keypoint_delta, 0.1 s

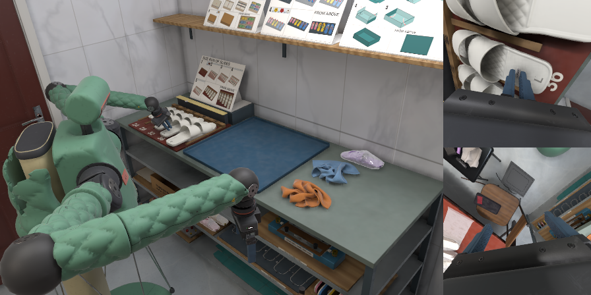R 10 768 796, 0 100 0, -23 0 97, 110. L -398 982 2041, 32 90 30, -66 44 -61, 10. Base. Camera 1043, -4 49 87, 100 8 0

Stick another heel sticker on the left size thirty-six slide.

R500500500500500500500500500 L512497510467511471470522474 B500500500
